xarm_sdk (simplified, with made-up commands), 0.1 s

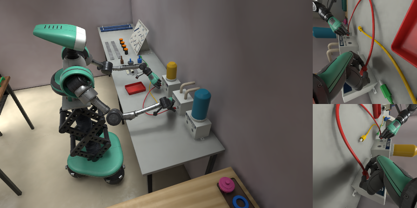R 642 -307 49, 66 -5 -75, -1 100 -8, 6, tips 18 32 107, 19 61 108, 6 46 63, -10 43 56, -22 42 51. L 644 11 43, 66 2 -75, 5 100 7, 5, tips 18 -33 106, 18 -60 108, 6 -45 63, -10 -43 56, -22 -42 51. Base. Camera 161 -1293 1015, 25 72 -64, 94 -33 0
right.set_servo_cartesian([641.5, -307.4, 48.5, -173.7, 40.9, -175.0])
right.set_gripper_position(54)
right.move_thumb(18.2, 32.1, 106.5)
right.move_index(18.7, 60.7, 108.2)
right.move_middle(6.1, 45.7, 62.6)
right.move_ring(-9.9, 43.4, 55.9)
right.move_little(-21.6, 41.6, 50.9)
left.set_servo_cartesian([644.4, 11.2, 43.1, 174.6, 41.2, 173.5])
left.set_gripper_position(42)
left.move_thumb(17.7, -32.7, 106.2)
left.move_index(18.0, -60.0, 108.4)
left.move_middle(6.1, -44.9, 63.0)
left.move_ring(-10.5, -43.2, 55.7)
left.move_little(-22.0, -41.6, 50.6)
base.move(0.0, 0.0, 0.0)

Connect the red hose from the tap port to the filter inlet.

right.set_servo_cartesian([644.0, -307.2, 48.1, -173.7, 40.9, -175.0])
right.set_gripper_position(0)
right.move_thumb(18.5, 39.3, 102.4)
right.move_index(20.0, 51.6, 103.4)
right.move_middle(6.1, 45.4, 61.9)
right.move_ring(-10.0, 43.5, 55.8)
right.move_little(-21.2, 41.5, 51.0)
left.set_servo_cartesian([645.9, 11.8, 41.7, 174.5, 41.2, 173.5])
left.set_gripper_position(0)
left.move_thumb(18.7, -49.8, 96.2)
left.move_index(22.4, -40.6, 95.1)
left.move_middle(6.1, -44.4, 63.4)
left.move_ring(-10.2, -42.8, 55.9)
left.move_little(-21.5, -41.3, 51.2)
